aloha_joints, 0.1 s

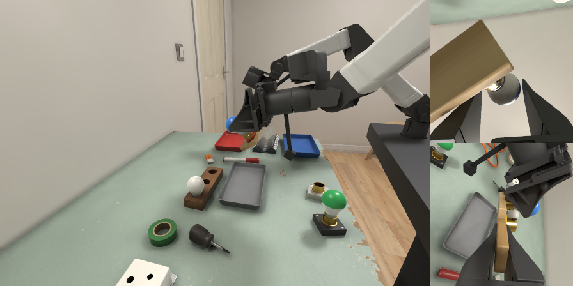R joints 14 48 63 42 30 74, 517 -16 208, 1 90 -44, 70 31 64, 12. L joints 30 20 118 -36 120 7, 560 107 194, 98 1 -19, -1 100 -1, 57. Camera 377 588 357, 43 -82 -38, -89 -45 -5
[0.519, 0.353, 2.056, -0.620, 2.090, 0.116, 0.75, 0.237, 0.841, 1.103, 0.733, 0.520, 1.298, 0.15]

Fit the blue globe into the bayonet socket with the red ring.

[0.556, 0.254, 2.121, -0.575, 2.146, 0.132, 0.75, 0.237, 0.841, 1.103, 0.733, 0.520, 1.298, 0.02]
